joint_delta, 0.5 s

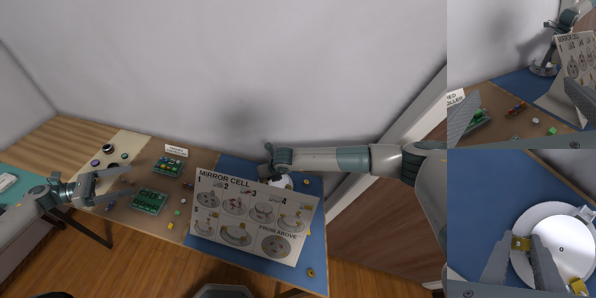R joints 70 35 -107 98 -131 56 65, 625 -163 829, 31 8 -95, 26 -96 1, 28. L joints -9 55 -5 89 -39 61 -87, 503 378 971, 43 -89 -16, -86 -46 22, 128. Torso joints 845. Base. Camera 134 5 1569, 67 3 -74, 5 -100 0

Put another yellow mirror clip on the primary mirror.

R499500500500497499502515 B500500500
